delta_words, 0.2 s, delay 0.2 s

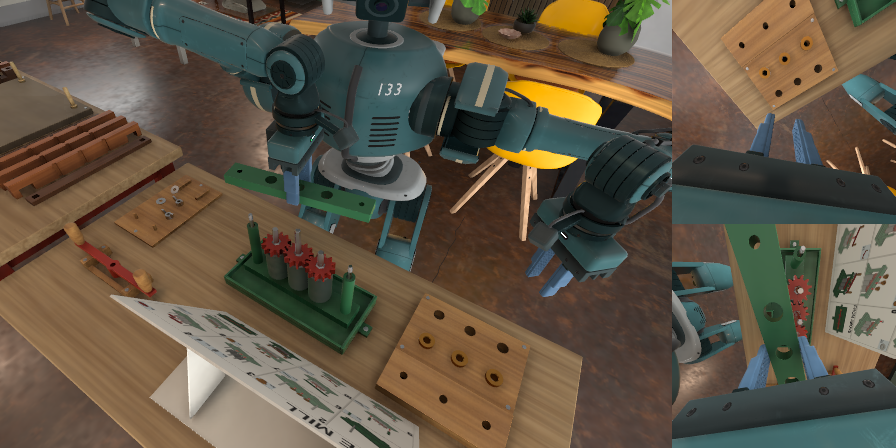R -45 406 477, -1 100 0, -32 0 -95, 40. L 338 446 329, -1 100 -1, -22 1 98, 27. Base. Camera 1475, 3 72 70, 100 -5 0

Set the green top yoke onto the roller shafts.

R right 30 down 7 near 17 cw 10 close 39 L right 0 B500500500
